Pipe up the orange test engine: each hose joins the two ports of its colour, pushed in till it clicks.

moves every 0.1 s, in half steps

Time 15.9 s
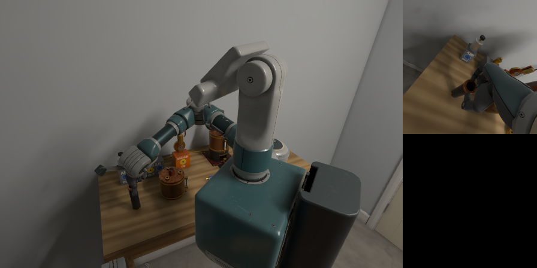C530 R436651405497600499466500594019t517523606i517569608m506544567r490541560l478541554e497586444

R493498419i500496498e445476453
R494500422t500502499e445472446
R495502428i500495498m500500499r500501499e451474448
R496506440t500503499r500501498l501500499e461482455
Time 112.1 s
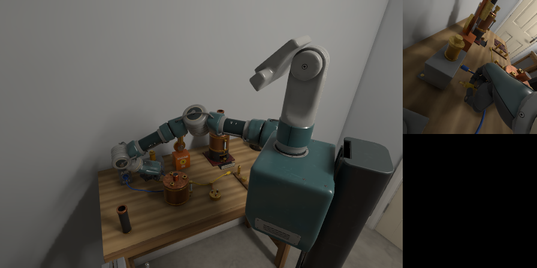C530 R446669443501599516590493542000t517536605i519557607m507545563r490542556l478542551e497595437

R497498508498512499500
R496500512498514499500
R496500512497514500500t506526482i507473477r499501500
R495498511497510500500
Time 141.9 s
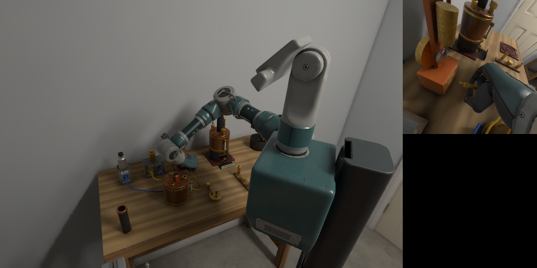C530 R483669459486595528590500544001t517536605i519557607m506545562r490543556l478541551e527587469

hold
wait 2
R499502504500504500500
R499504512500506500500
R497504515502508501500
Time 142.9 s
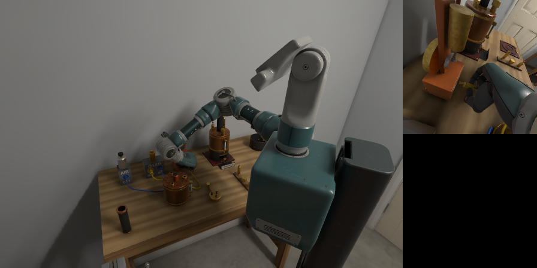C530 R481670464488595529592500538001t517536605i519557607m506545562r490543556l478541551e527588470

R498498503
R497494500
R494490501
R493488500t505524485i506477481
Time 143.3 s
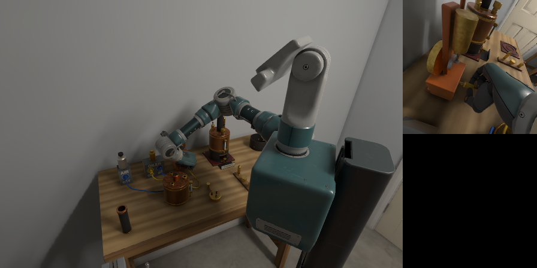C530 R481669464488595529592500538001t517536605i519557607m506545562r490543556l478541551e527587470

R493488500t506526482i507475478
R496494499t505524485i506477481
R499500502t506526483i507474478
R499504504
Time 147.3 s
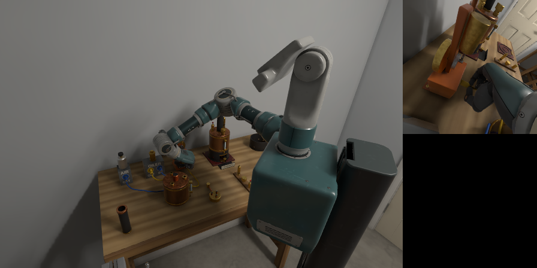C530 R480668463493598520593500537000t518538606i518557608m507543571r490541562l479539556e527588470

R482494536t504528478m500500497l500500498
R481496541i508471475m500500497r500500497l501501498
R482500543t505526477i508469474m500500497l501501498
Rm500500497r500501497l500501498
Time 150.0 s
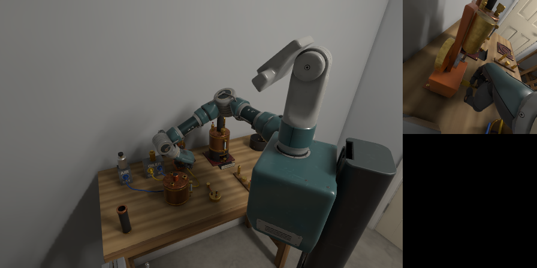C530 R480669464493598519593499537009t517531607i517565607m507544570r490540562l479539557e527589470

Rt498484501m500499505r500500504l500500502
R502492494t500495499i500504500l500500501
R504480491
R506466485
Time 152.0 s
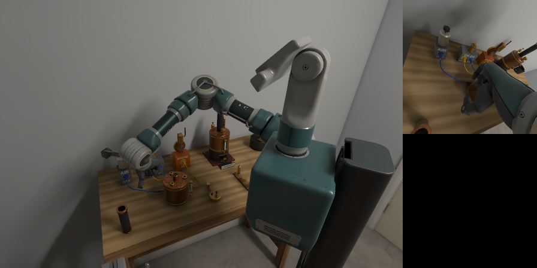C530 R446643408493600500505500600030t516516607i516579608m507543575r490540566l479539560e502567437

R450502408500458497500e464544455
R454504413500458497500e465564463
R458502421500462497500e470568466
R468502441501472498500e480556473
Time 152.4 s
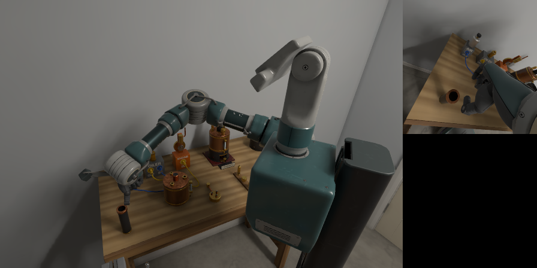C530 R436643389496600499475500597030t516516607i516579608m507543575r490540566l479539560e495579428

R481502462500482500500e487540481
R491500481500490500500e496520495
R499498494
hold
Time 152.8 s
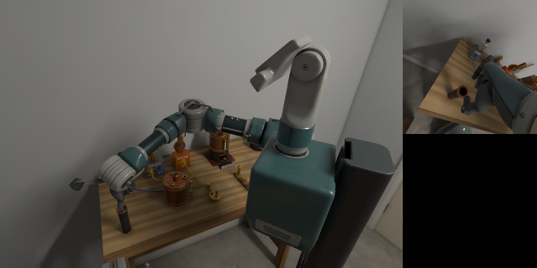C530 R433644384497600499466500594030t516516607i516579608m507543575r490540566l479539560e493584425

hold
hold
hold
R502512497e499520502
R503524492e497540500
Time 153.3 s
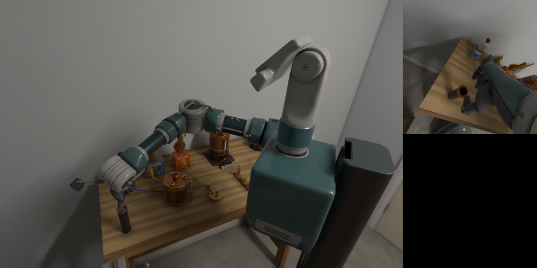C530 R433645383497600499466500594030t516516607i516579608m507543575r490540566l479539560e493585425

R504534491e497540498
R503538492e496534495
R502532494e498528496
R502520497e498520499
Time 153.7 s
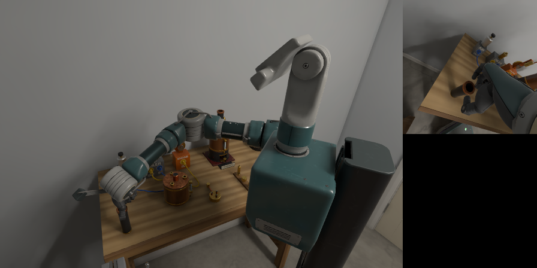C530 R433652382497600499466500594030t516516607i516579608m507543575r490540566l479539560e492593425

R503510500e500514503
hold
hold
hold
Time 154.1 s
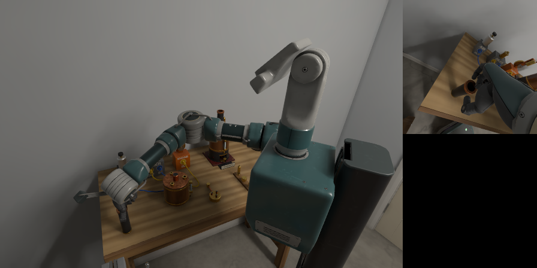C530 R433653382497600499466500594030t516516607i516579608m507543575r490540566l479539560e492594425

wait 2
Rt501505499i501495500
hold
Ri500495500
Rt500503500i500495500
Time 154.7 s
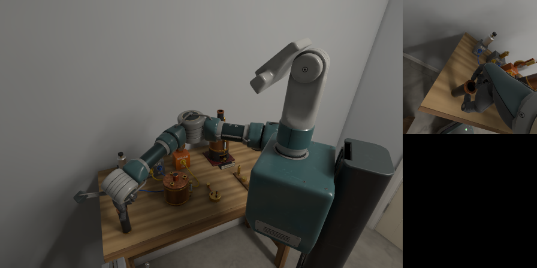C530 R433653382497600499466500594023t517520606i517574608m507543575r490540566l479539560e492594425

Ri500495500
Rt500502500i501495500
Rt500498500i500499500
Rt500500499i500498499m500500498r500500499l500500499
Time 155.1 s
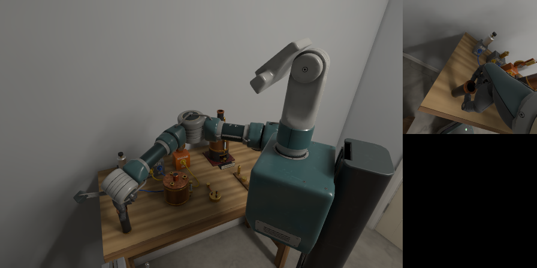C530 R433653382497600499466500594020t516521606i517569608m507543575r490540566l479539560e492594425

Rt500502499i500497498m500500497r500500497l500500497
Rm500500497l501500497
Rt500504500i500496499m500500497r500500497
Rm500500497r500500497l501501498
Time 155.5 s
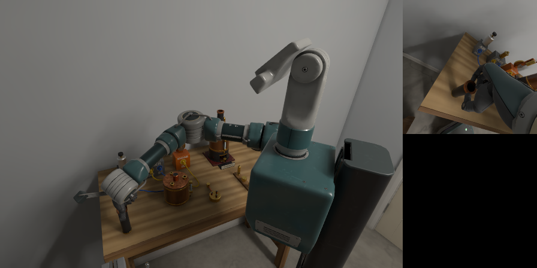C530 R433653382497600499466500594019t517522606i517569607m507543571r490540563l479539557e492594425

Rm500500497l500500498
Ri501495499m500500497r500500497l500500498
Rm500500497l500500498
hold
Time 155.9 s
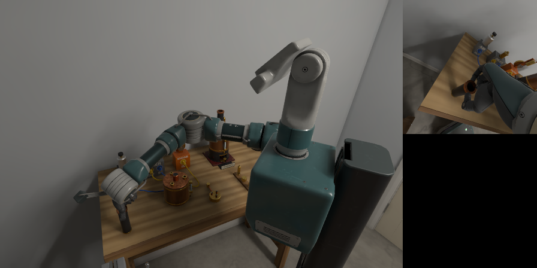C530 R433653382497600499466500594018t517523607i517569608m507543567r490540560l479540554e492594425

Rm500501498r500501498l500501499
hold
R501496498
R502492501m500500499r499501499l500501499
R503488510
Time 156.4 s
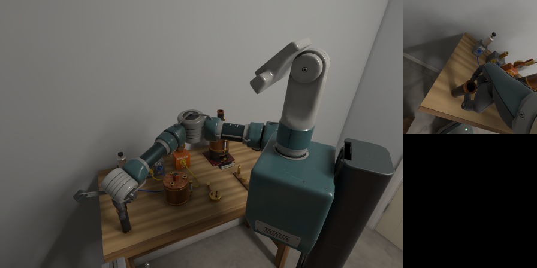C530 R433652382497600499466500594019t517523607i517569608m507544565r490541558l478541552e492594425

R504486525
R506486546
R509490567
R511496579
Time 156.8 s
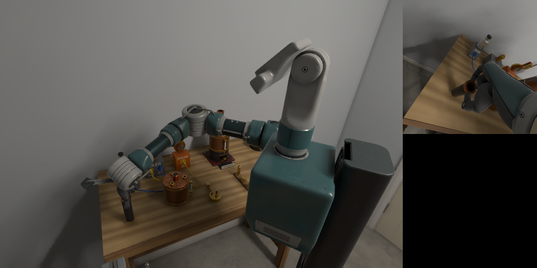C530 R434650394497600499466500594019t517523607i517569608m507544564r490542557l478542552e495592433

R511498584
R511500579
R510504569
R507508549
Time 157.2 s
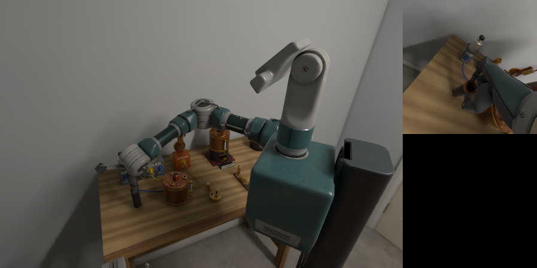C530 R436651410497600498466501594019t517523607i517569608m507544564r490542557l478542552e503591446

R504510530
R502510511
R503508502
R501504498
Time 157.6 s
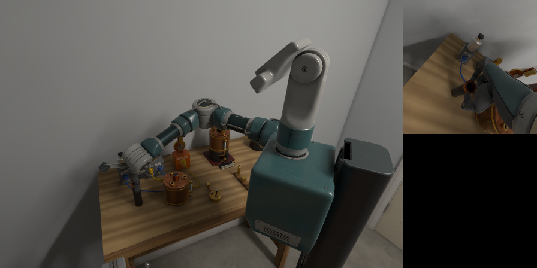C530 R437653413497600499466500594019t517523607i517569608m507544564r490542557l478542552e504592448

hold
hold
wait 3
R501502496
R502502494
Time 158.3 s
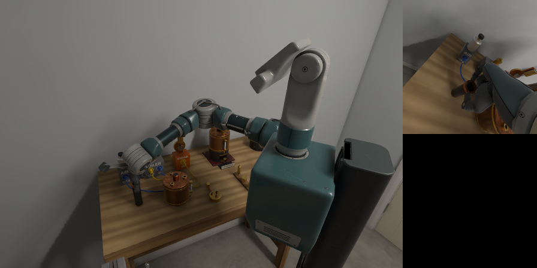C530 R436653413497600499466500594019t517523607i517569608m507544564r490542557l478542552e504592448

hold
hold
R501500498
Rt500502499i500497499
Rt500501500i500499500
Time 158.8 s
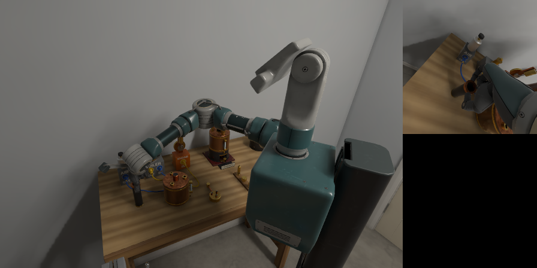C530 R437653413497600499466501594019t517523607i517569608m507544564r490542557l478542552e504592448

Rt500499500i500501500
Ri500501500
Rt499497500i500501500
Rt499497500i500502500
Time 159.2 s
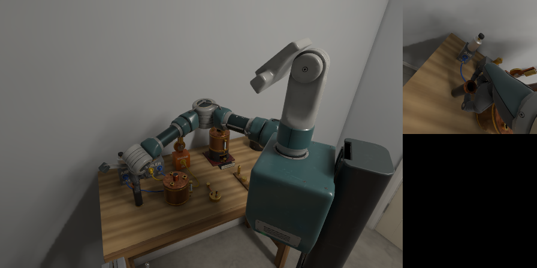C530 R437653413497600499466500594022t516521607i517571608m507544564r490542557l478542552e504592448

Rt498494500i499507499m500500502r500500501l500499501
Rt499490507i498511505m500499505r500498503l500498504
Rt499489512i499510510m500500506r500499506l500500503
Rt499493509i499507510m500500506l500500503
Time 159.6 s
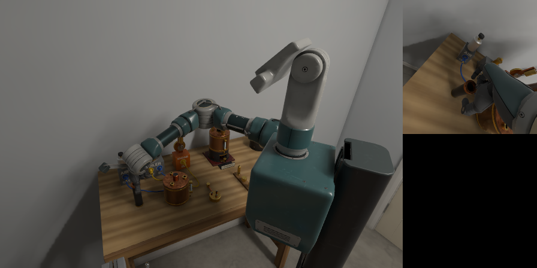C530 R437654413497600499466500594039t515510616i515583616m507544570r490540562l478541555e504592448

Ri500504505m500500505r500500504l500500503
Rt499499501l500500502
Rt501499500r500500502
Rt501499500r500500502l501500501
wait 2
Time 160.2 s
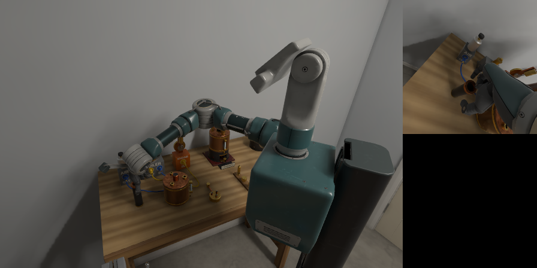C530 R437653413497600499466500594042t515508618i515586619m507543574r490540566l478540558e504592448

Rl500499501
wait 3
Rl501500500
R501494498
R502484497
R502468497
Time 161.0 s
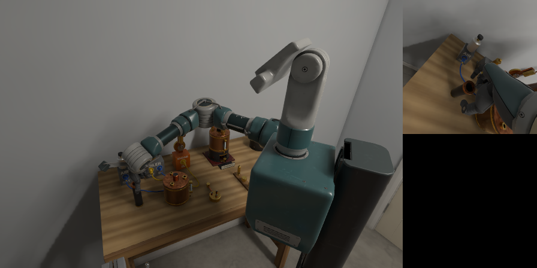C530 R437651413497600499466501594042t515507618i515586619m507543574r490540566l479539559e504591448

R502454494499500502500
R503442485497500505500
R508436471495500507500
R514434456491500509500
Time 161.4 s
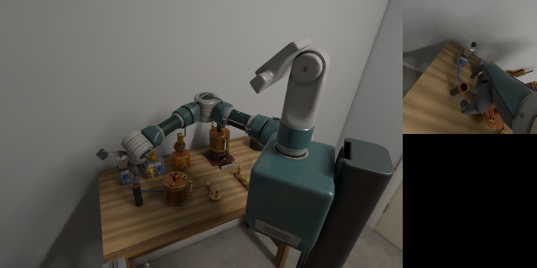C530 R438639409493600496466502594042t515507618i515586619m507543574r490540566l479539559e505585449

R517436441489500512500e498456489
R518440437488502514500e499448487
R516444440487502511500e500446483
R511458454490500507500e500462486
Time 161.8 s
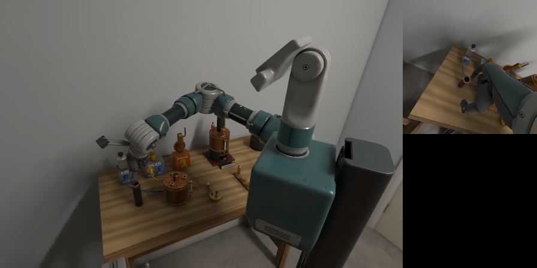C530 R441626396485598487467507594042t515507618i515586619m507543574r490540566l479539559e505575446

R506472470494500505500
R503486485
hold
hold
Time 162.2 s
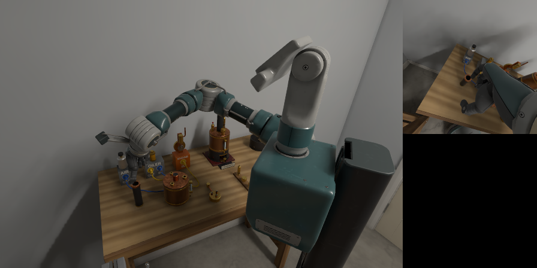C530 R441624394483597485467509594042t515507618i515586619m507543574r490540566l479539559e505572445

R502500497
hold
hold
hold
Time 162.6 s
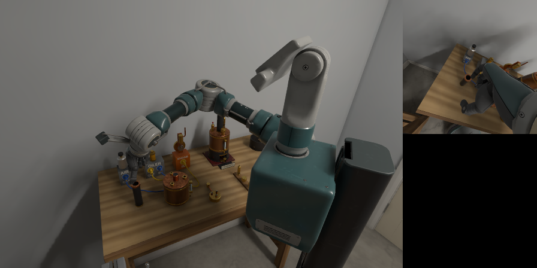C530 R441624394483597485467509594042t515507618i515586619m507543574r490540566l479539559e505572445

hold
hold
hold
hold
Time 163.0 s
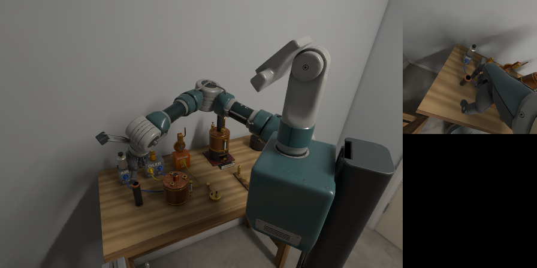C530 R441624394483597485467509594042t515507618i515586619m507543574r490540566l479539559e505572445

done
